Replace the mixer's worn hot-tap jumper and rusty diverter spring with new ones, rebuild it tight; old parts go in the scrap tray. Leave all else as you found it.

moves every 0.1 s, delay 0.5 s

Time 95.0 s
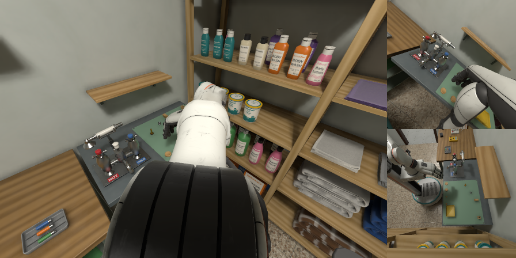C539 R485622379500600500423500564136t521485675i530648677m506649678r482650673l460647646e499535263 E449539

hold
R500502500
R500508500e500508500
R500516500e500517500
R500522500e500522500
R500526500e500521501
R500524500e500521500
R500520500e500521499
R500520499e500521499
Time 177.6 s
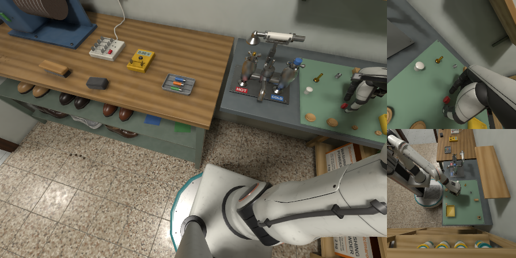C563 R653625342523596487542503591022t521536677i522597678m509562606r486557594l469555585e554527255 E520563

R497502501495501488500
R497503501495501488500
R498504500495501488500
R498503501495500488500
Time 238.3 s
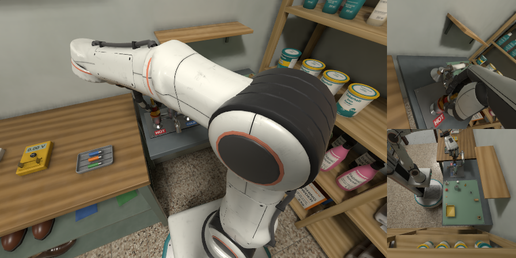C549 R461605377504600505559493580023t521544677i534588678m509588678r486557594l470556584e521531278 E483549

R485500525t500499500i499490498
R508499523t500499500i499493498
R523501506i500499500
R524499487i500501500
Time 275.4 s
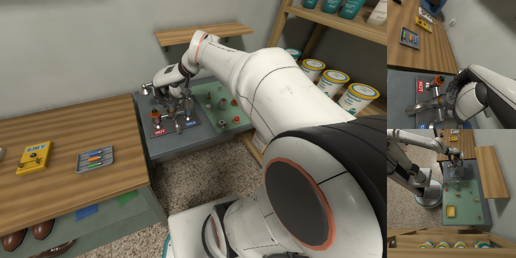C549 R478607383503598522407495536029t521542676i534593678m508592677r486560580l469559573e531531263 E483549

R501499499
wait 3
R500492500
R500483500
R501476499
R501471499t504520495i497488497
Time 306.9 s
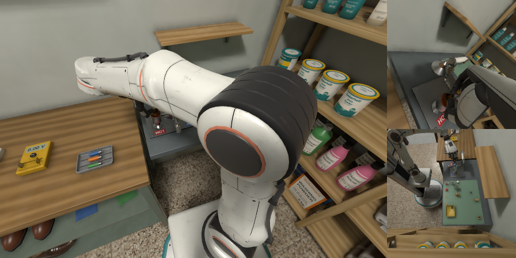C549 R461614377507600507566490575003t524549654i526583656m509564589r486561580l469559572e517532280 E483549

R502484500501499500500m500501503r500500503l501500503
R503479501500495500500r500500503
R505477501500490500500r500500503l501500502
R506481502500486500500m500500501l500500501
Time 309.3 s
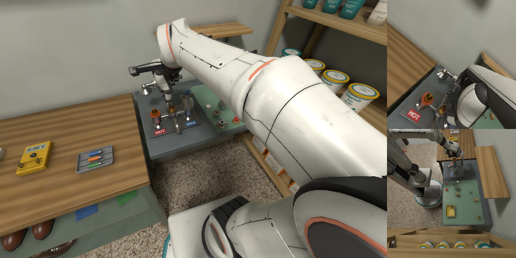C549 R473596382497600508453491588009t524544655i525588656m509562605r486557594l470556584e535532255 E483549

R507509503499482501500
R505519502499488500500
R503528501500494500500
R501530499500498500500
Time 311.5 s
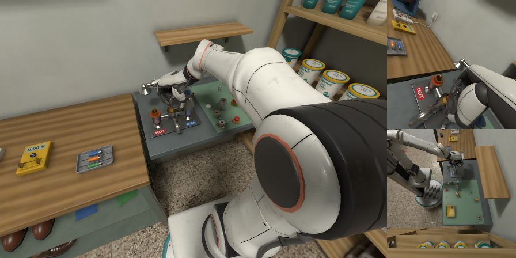C549 R477613385493600505418491556000t524550655i525582658m509562605r486557594l470556584e529531268 E483549

Rm500500495r500500496l500501497
Rr500500496l500500497
Rm500500496r500501496l500500497
R500493499m500501497l500501497
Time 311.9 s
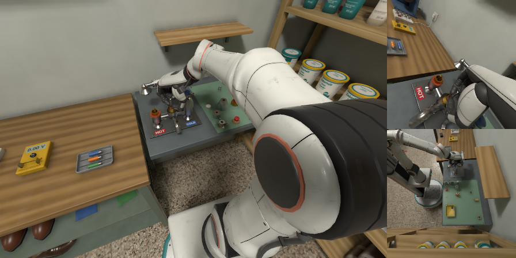C549 R478614385493600505418491556001t524549655i526582657m509561601r486557590l470557581e529531268 E483549

R500486499
R501479500m500502498r499502498
R501476500
R501474500
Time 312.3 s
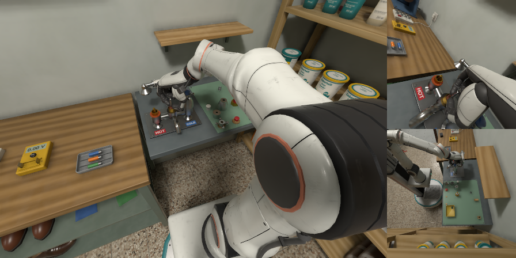C549 R478614385493600505418491556001t524549655i526582657m509561596r486557585l470557577e529531268 E483549

R501475499
R504475501500501500500
R509475502500503500500
R523478505500508500500
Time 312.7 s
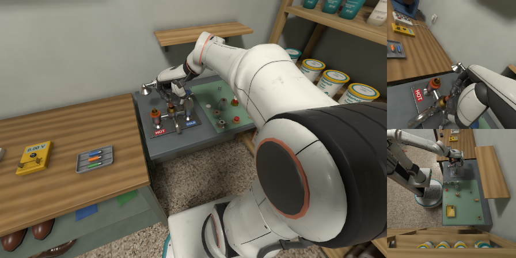C549 R478606384493600505418491556002t524549655i526582657m509563593r486559583l469558575e530531266 E483549

R537482509500514500500
R547489511500517500500
R551495512500518500500
R553500512500519499500
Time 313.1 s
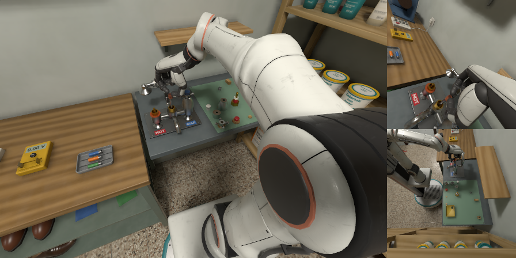C549 R479595385493600506419491558002t524549655i526582657m509563592r486559583l469558575e530531265 E483549

R552502512500519499500
R552505512500519499500
R552506512500519499500
R552507512500519498500
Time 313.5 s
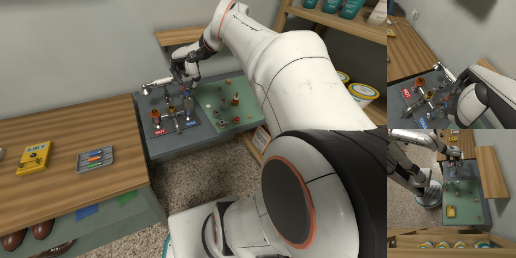C549 R498590389493600507435490575002t524549655i526582657m509563592r486559583l469558575e529531260 E483549

R552508513500519498500
R551510513500518499500
R551511512500519499500
R551512512500519498500
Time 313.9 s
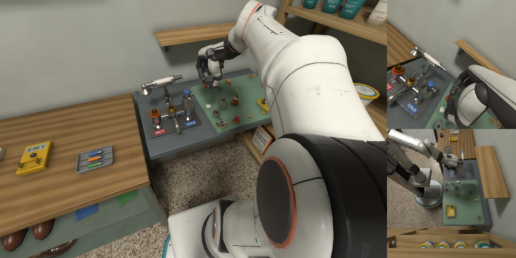C549 R520591394495600508459490591002t524549655i526582657m509563592r486559583l469558575e527531259 E483549

R552512512501519498500
R552513513501519498500
R552515512500519498500
R550516512500519498500
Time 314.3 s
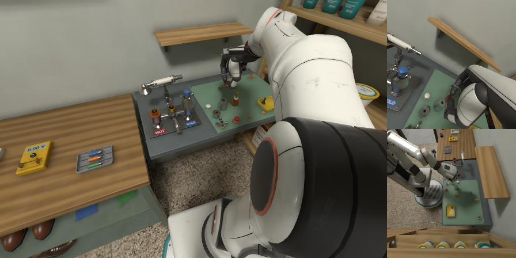C549 R543595399497600508486491599002t524549655i526582657m509563592r486559583l469558575e526531263 E483549

R550516512501519498500
R550518512501518498500
R549520512500518499500
R547522512500518499500
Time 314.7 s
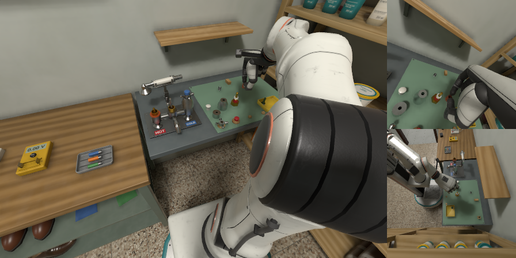C549 R565601405500600508514492599002t524549655i526582657m509563592r486559583l469558575e529531271 E483549

R546525512500517498500
R542528511501516498500
R535529509501513498500
R522526505500508498500
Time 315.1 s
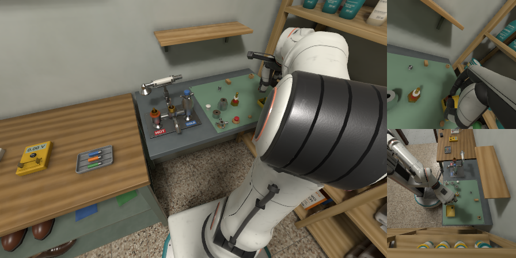C549 R587608410502600508540492591002t524549655i526582657m509563592r486559583l469558575e533531281 E483549

R510519502500504498500
R503510500
hold
hold
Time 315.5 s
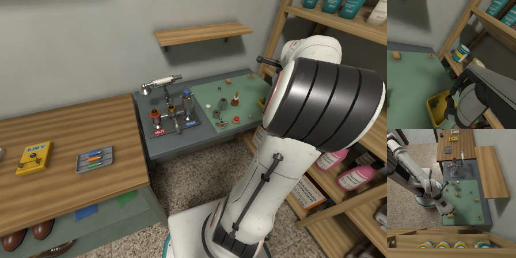C549 R605620414503600507560493579002t524549655i526582657m509563592r486559583l469558575e540534292 E483549

hold
hold
hold
hold
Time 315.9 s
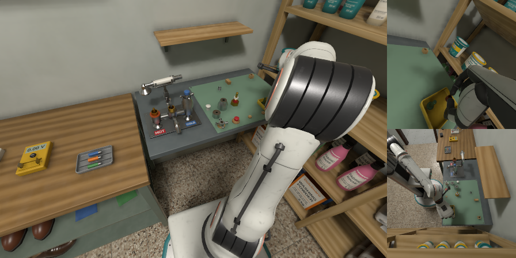C549 R608625415505600507563492577002t524549655i526582657m509563592r486559583l469558575e541535295 E483549

R499499499
R498499499
hold
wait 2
R500504499
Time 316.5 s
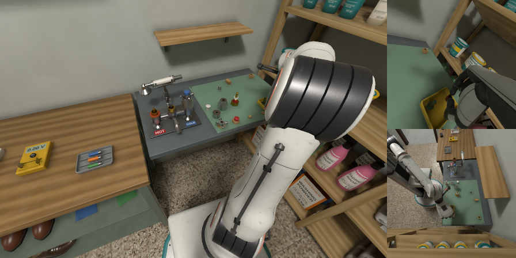C549 R608625415505600507563492577002t524549655i526582657m509563592r486559583l469558575e541535295 E483549

R499509498
R499513498501501500500
R499513499
R500510500
R500507499
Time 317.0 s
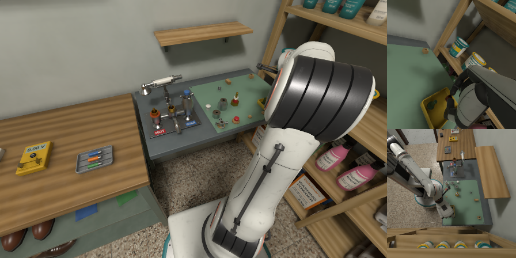C549 R608626415505600507563491577002t524549655i526582657m509563592r486559583l469558575e541535295 E483549

hold
hold
hold
hold
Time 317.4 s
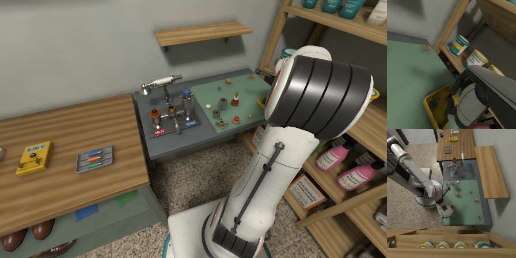C549 R608631415505600507564491577002t524549655i526582657m509563592r486559583l469558575e542535296 E483549

R499500500t501503499i500497499
Rt500501500i500499500
Rt500499500i500501500
R500498499t500498500i500502500
Rt500497500i500503500
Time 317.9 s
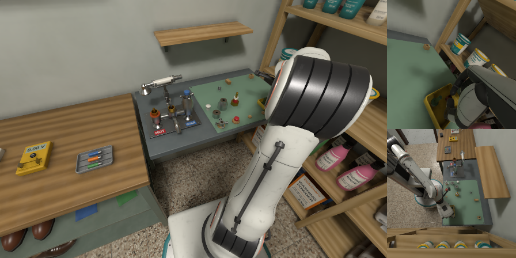C549 R608632415506600507564491577002t524549655i526582657m509563592r486559583l469558575e542535296 E483549

Rt500495500i499506500m500499505r500498504l500499502
Rt500497500m500499508r500496505
Rm500500508r500496505l501497505
R499498499m500500507r500498504l501498505
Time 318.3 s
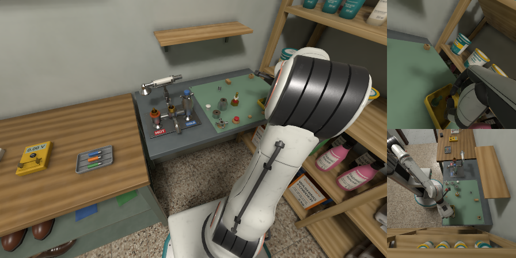C549 R608632415506600507564491577003t525549655i526582657m509563592r486559583l469558575e542535296 E483549

R499492500500499500500m500500503r500500503l501498504
R496484501500497500500m500500503r500501502l500500503
R489479505500492500500m500500502r500501502l500500503
R480480509500486500500r500501502
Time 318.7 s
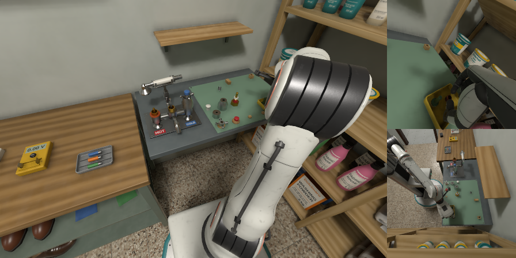C549 R608632415506600507564491577009t524545655i525588657m509562600r486556587l469557578e542535296 E483549

R475484512500482500500r500501502
R473487513500481500500r500501502l501500501
R473491513500481501500
R473493514500481501500
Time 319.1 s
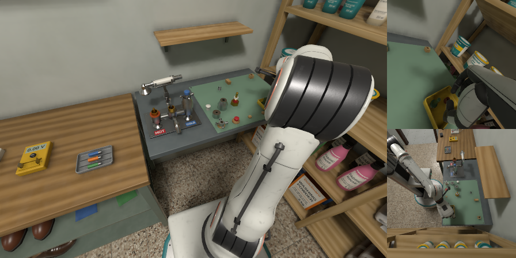C549 R606627416505600508559491580010t524545655i525589657m509562604r486556591l469555583e541535294 E483549

R473495513500481501500
R473496513501481501500
R473496513501481501500
R473496514500481501500
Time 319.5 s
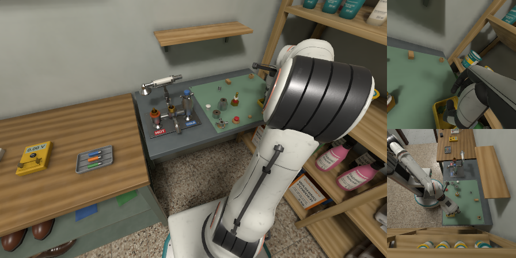C549 R595621422504600508535491593010t524545655i525589657m509562605r486557593l470555585e541535294 E483549

R473498514500480502500
R473499513500480502500
R473498513501481501500
R472498514501481501500
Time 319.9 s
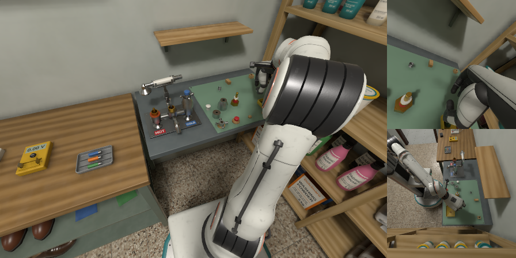C549 R583619428502600509507491599010t524545655i525589657m509562605r486557594l470555585e542536298 E483549

R473500513500481501500
R473501513500481501500
R473501513500481501500
R473501513500481501500
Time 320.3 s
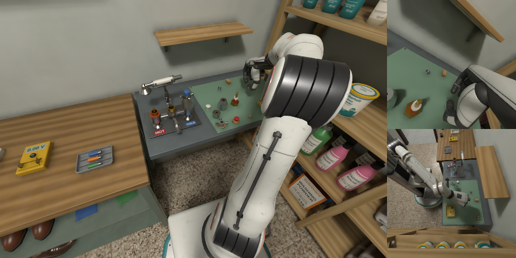C549 R571618434499600509477491597010t524545655i525589657m509562605r486557594l470555585e544539305 E483549

R473501514500481501500
R474502514500481501500
R473504513500481501500
R474505512499482501500
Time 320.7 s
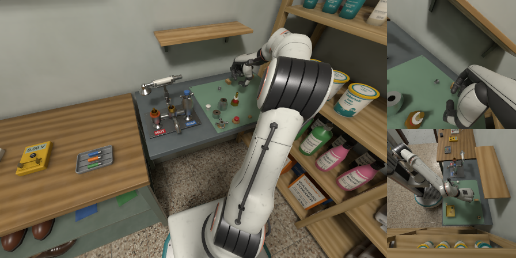C549 R560618440497600508450491586010t524545655i525589657m509562605r486557594l470555585e546544314 E483549

R480505509500486501500
R487506506500491501500
R494503502500496501500
hold
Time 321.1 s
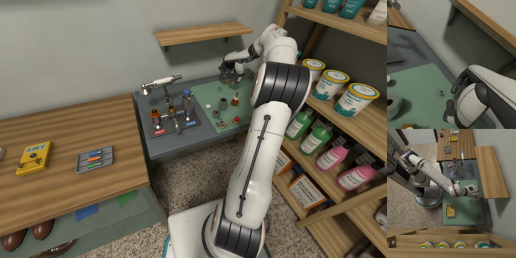C549 R548619447495600507428492568010t524545655i525589657m509562605r486557594l470555585e547552325 E483549

R500499499
hold
hold
hold
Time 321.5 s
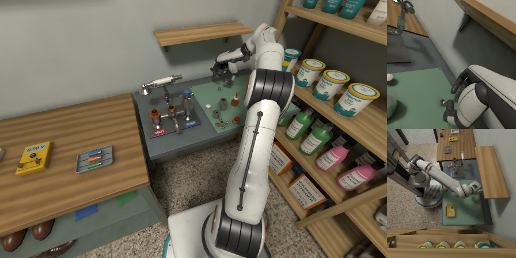C549 R542622450493600505418492556009t524545655i525589657m509562605r486557594l470555585e547559333 E483549

hold
R499506499
R498514500
R498522500
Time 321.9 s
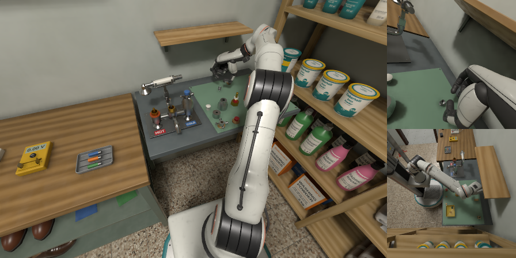C549 R542622450493600505418491557009t524545655i525589657m509562605r486557594l470555585e547559333 E483549

R498524500
R499519499
R499510499
R500503499
hold
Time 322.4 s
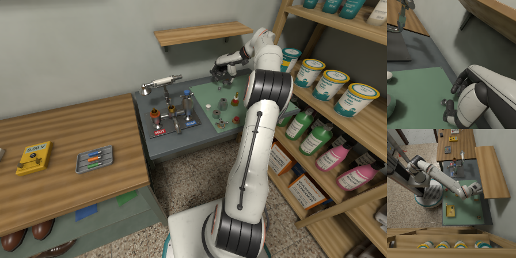C549 R541628450493600505418491557009t524545655i525589657m509562605r486557594l470555585e547560334 E483549

R500499499
hold
Rt500503500i500497500
Rt500505500i500495500
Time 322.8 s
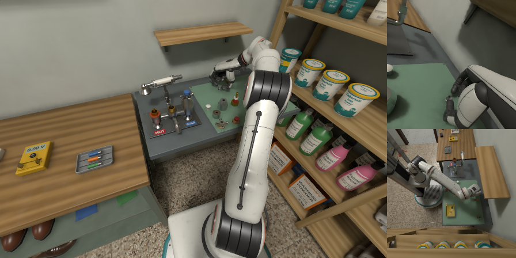C549 R541634450493600505418491557009t524545655i525589657m509562605r486557594l470555585e547560334 E483549

Ri501495500
Rt500503500i501494500
Rt500503500i501494500
Rt500498500i500499500
Rt500500499i500498498m500500499r500500499l500500499
Rt500502498i500498498m500500495r500500496l500500496
Rl501500496
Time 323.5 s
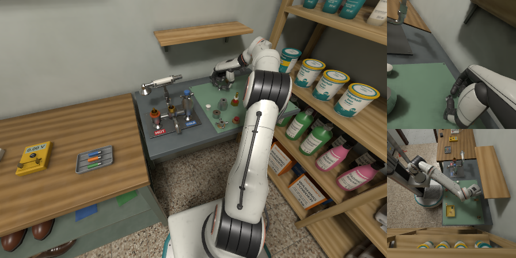C549 R541634450493600505418491557003t525549655i526584657m509562605r486557594l470555585e547560334 E483549

Rt500504499i500496499m500500495r500500496l501501496
Rm500500496r500500496l501501496
Rm500500496r500500496
Ri501496498m500500496r500501496l500501497
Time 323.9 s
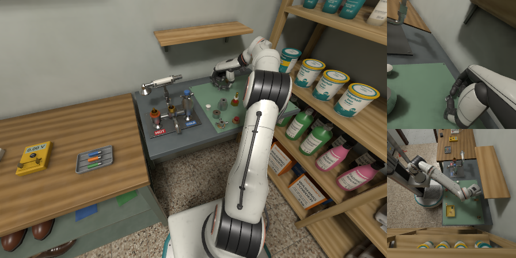C549 R541634450493600505418491557002t524549654i526581656m509562604r486557593l470555584e547560334 E483549

R500499499m500500496r500501497l500501497
R500492499
R499483497m500501498r499502498l500501498
R496472488
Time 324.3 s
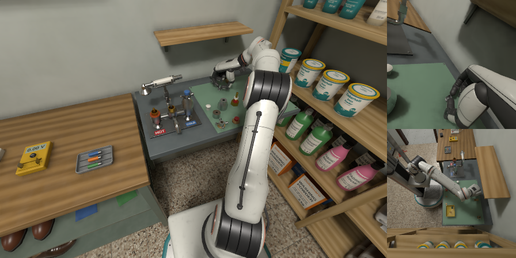C549 R541633450493600505418491557001t524549655i526581657m509562598r486557587l470556578e547560334 E483549

R493466478
R489464467
R485466460
R482470457499499500500
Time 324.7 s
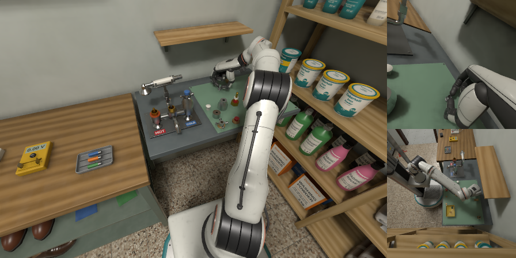C549 R541632450493600505418491557001t524549655i526581657m509562593r486558584l470557575e547560333 E483549

R479472456
R477473456
R475474456
R473476457
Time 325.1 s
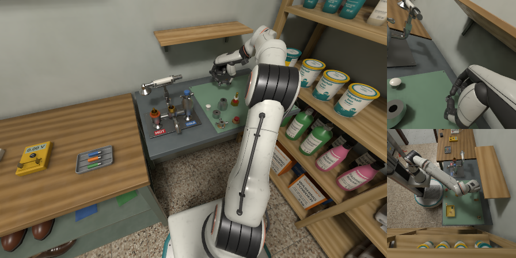C549 R537618440493600506418491557002t524549655i526581657m509563592r486559583l469558574e543547320 E483549

R470477458
R468477460
R466478461
R463480463
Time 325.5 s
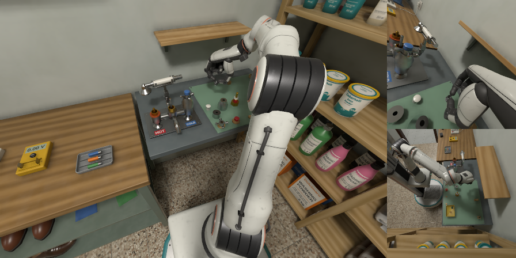C549 R528606421493600506418491556002t524549655i526581657m509563592r486559583l469558574e536536301 E483549

R460482466
R457484470
R454487473
R452493478
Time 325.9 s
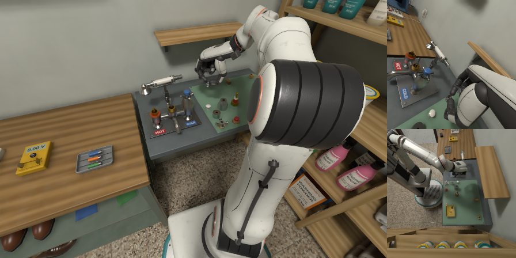C549 R515596404493600506418491556002t524549655i526581657m509563592r486559583l469558574e531531282 E483549

R453500484500500501500
R464512491
R478521496
R490521499
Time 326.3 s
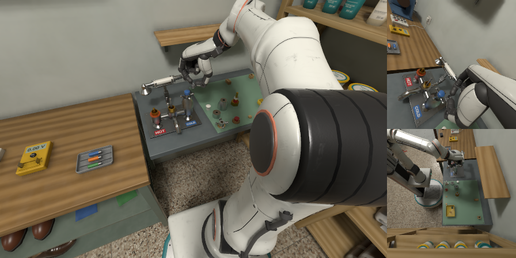C549 R496589390494600505418492556002t524549655i526581657m509563592r486559583l469558574e529531268 E483549

R498514500
R501507501
Rt501503499i500498499l500500501
Rt501502499m500499502r500500501l501500502
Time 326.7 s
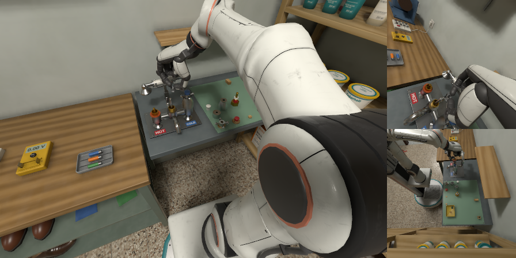C549 R479591384494600505418492556002t524549655i526581657m509563592r486559583l469558574e530531265 E483549

Rm500499503r500500502l501499502
Rr500500502l501499502
Rm500500502
R501499500
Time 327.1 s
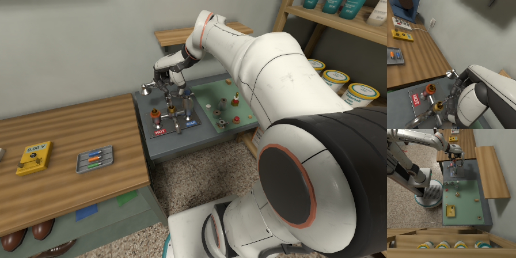C549 R477597384493600505418491556002t524549655i526581657m509563592r486559583l469558574e530531265 E483549

hold
hold
hold
R501500500
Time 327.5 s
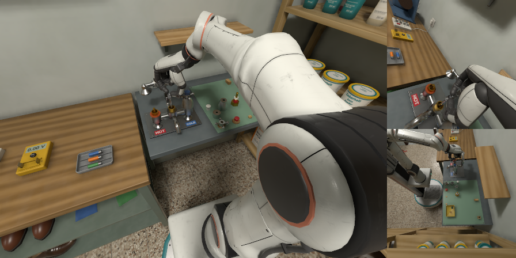C549 R477597384493600505418491556001t525549655i526581657m509562596r486559585l470557577e530531265 E483549

hold
R501502500
R501503499
R501504499
R500504500
R500504500
R501504500
R501504499
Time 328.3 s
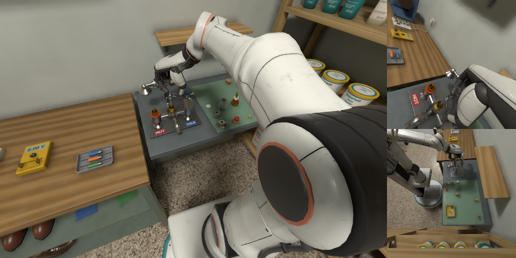C549 R478598384493600505418491556001t525549655i526581657m509562596r486559585l470557577e530531266 E483549

R501504499
R500503499
hold
hold
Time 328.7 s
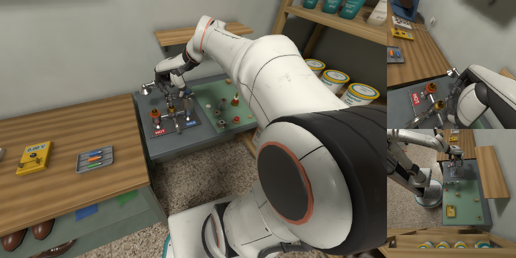C549 R477600385493600505418491556001t525549655i526581657m509562596r486559585l470557577e530531266 E483549

hold
R501507500
R501516500
R501523500
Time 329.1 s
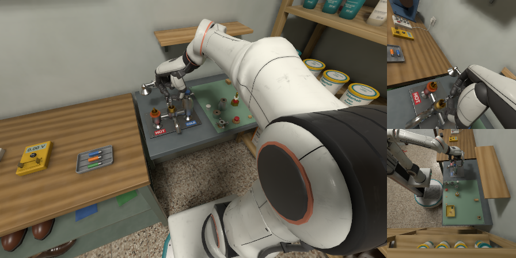C549 R477601384493600505418491556001t525549655i526581657m509562596r486559585l470557577e530531266 E483549

R501525499
R501519499
R500512499
R500505499
hold
